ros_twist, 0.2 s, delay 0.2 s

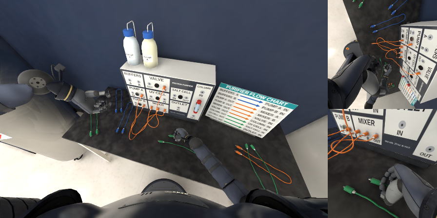R 465 -74 13, 6 52 -85, 99 -11 0, 0, tips 17 36 106, 19 53 108, 7 44 69, -10 40 61, -21 40 56. L 461 231 405, 27 -93 -26, -1 -27 96, 21, tips 17 -22 107, 17 -72 108, 6 -43 74, -10 -40 66, -21 -39 59. Base. Head 0 52. Camera 126 0 763, 62 0 -78, 0 -100 0

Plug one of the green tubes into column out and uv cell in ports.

right_twist: {linear: {x: 0.000, y: -0.006, z: 0.129}, angular: {x: 0.23, y: 0.09, z: 0.06}}
right_gripper: {position: 0.000}
right_thumb: {thumb_x: 0.000, thumb_y: 0.000, thumb_z: 0.000}
right_index: {index_x: 0.000, index_y: 0.000, index_z: 0.000}
right_middle: {middle_x: 0.000, middle_y: 0.000, middle_z: -0.005}
right_ring: {ring_x: 0.000, ring_y: 0.005, ring_z: -0.004}
right_little: {little_x: 0.000, little_y: 0.000, little_z: 0.000}
left_twist: {linear: {x: -0.015, y: -0.040, z: -0.100}, angular: {x: -0.43, y: 0.30, z: 0.32}}
left_gripper: {position: 0.021}
left_thumb: {thumb_x: 0.000, thumb_y: 0.000, thumb_z: 0.000}
left_index: {index_x: 0.000, index_y: 0.000, index_z: 0.000}
left_middle: {middle_x: 0.000, middle_y: 0.000, middle_z: 0.000}
left_ring: {ring_x: 0.000, ring_y: 0.000, ring_z: 0.000}
left_little: {little_x: 0.000, little_y: 0.000, little_z: 0.000}
cmd_vel: {linear: {x: 0.000, y: 0.000}, angular: {z: 0.00}}
head: {pan: 0.00, tilt: 0.00}
